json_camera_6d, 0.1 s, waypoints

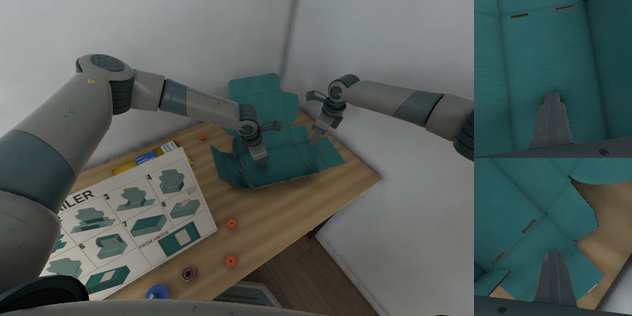R 304 -62 851, -7 56 82, 61 -63 48, 0. L 98 22 813, 29 50 82, 27 78 -57, 0. Base. Head 5 53. Camera 1483, 0 -60 -80
{"right": {"position": [0.304, -0.062, 0.851], "rotation": [-0.787, -0.537, 0.303, 0.613, -0.629, 0.478], "gripper": 0.000}, "left": {"position": [0.098, 0.022, 0.813], "rotation": [0.920, -0.382, -0.090, 0.267, 0.777, -0.571], "gripper": 0.000}, "base": [0.000, 0.000, 0.000], "head": [0.089, 0.927]}

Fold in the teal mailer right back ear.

{"right": {"position": [0.312, -0.093, 0.876], "rotation": [-0.586, -0.707, 0.395, 0.810, -0.496, 0.314], "gripper": 0.000}, "left": {"position": [0.094, 0.030, 0.821], "rotation": [0.920, -0.385, -0.072, 0.276, 0.767, -0.579], "gripper": 0.000}, "base": [0.000, 0.000, 0.000], "head": [0.085, 0.925]}
